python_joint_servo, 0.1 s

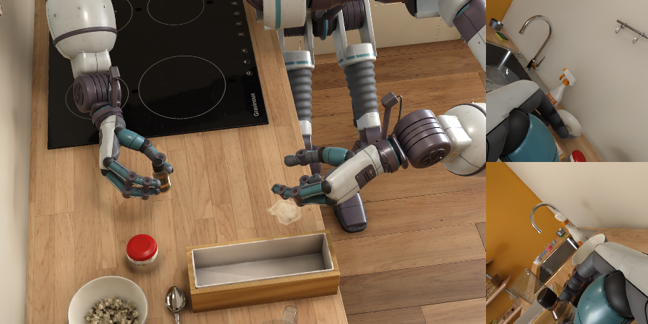R joints 69 123 -62 126 -102 -24 -79, 575 -511 121, 57 79 -24, 81 -59 0, 26, tips 22 33 153, 31 79 154, 5 80 155. L joints 111 19 -57 98 88 -46 69, 702 -269 241, -44 -82 -35, -88 47 0, 29, tips 22 -24 153, 22 -92 155, 8 -54 93. Torso joints 291. Camera 1590 -457 1418, -62 7 -78, 14 99 -2
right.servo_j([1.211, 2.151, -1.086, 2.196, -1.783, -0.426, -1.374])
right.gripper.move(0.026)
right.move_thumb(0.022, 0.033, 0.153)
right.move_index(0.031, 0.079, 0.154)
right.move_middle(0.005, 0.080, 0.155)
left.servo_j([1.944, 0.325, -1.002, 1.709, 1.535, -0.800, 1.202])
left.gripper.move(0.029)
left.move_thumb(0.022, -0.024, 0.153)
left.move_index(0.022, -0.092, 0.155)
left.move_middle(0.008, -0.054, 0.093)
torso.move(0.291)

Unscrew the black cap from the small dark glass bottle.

right.servo_j([1.099, 2.099, -0.928, 2.170, -1.942, -0.438, -1.222])
right.gripper.move(0.011)
right.move_thumb(0.024, 0.058, 0.146)
right.move_index(0.030, 0.064, 0.150)
right.move_middle(0.006, 0.071, 0.152)
left.servo_j([1.943, 0.326, -1.002, 1.708, 1.536, -0.799, 1.201])
